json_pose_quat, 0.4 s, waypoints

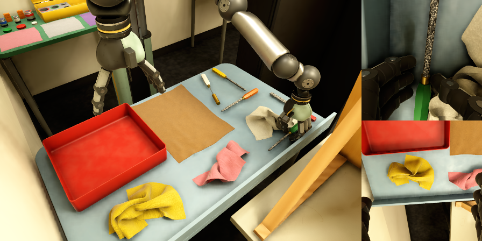R 549 -308 363, 0 0 -100, 0 100 0, 126, tips 0 -75 145, 23 74 147, 0 74 147, -23 74 147. L 709 229 20, 10 0 -99, -99 -6 -10, 21, tips 0 21 145, 23 -16 147, 0 -18 147, -23 -17 147. Base. Camera 974 -470 714, -58 41 -70, 60 80 -2
{"right": {"position": [0.549, -0.308, 0.363], "rotation": [0.001, 0.000, -1.000, -0.001], "gripper": 0.126, "thumb": [0.000, -0.075, 0.145], "index": [0.023, 0.074, 0.147], "middle": [0.000, 0.074, 0.147], "ring": [-0.023, 0.074, 0.147]}, "left": {"position": [0.709, 0.229, 0.020], "rotation": [0.035, -0.727, 0.684, -0.038], "gripper": 0.021, "thumb": [0.000, 0.021, 0.145], "index": [0.023, -0.016, 0.147], "middle": [0.000, -0.018, 0.147], "ring": [-0.023, -0.017, 0.147]}, "base": [0.000, 0.000, 0.000]}

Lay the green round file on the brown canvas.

{"right": {"rotation": [0.001, 0.000, -1.000, 0.000]}, "left": {"position": [0.708, 0.229, 0.019], "rotation": [0.034, -0.727, 0.684, -0.037], "gripper": 0.008, "thumb": [0.000, 0.017, 0.145], "index": [0.023, -0.007, 0.147], "middle": [0.000, -0.009, 0.147], "ring": [-0.023, -0.013, 0.146]}}
